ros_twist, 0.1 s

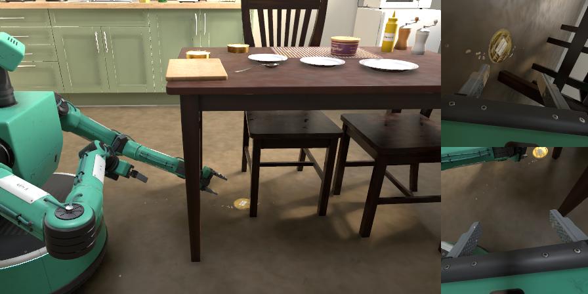R 426 26 397, 38 60 -71, 84 -54 -1, 110. L 763 380 125, 83 15 -54, 53 10 84, 80. Camera 712 -1059 1021, 3 90 -43, 100 -4 0

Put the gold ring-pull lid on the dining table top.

right_twist: {linear: {x: 0.000, y: -0.001, z: 0.000}, angular: {x: 0.00, y: 0.00, z: 0.00}}
right_gripper: {position: 0.110}
left_twist: {linear: {x: 0.116, y: 0.022, z: -0.092}, angular: {x: 0.00, y: 0.00, z: 0.00}}
left_gripper: {position: 0.080}
